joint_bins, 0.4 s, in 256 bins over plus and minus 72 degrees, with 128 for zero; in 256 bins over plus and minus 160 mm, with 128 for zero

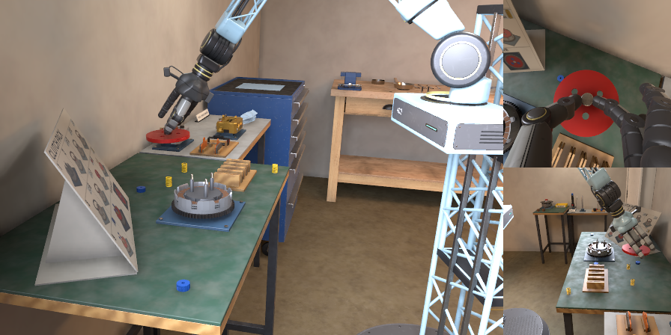R joints 25 41 3 104 59 13 5, 812 -257 1029, 52 2 -86, 8 -100 3, 16, tips 0 -21 175, 30 99 174, 0 19 177, -30 108 170. Torso joints 630. Base. Camera 664 1191 1353, -7 -95 -30, -100 6 3

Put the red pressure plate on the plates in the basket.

126 117 133 140 122 136 121 3 128 128 128 128 126 129 128 128 128 128 128 128 127 128 128 128
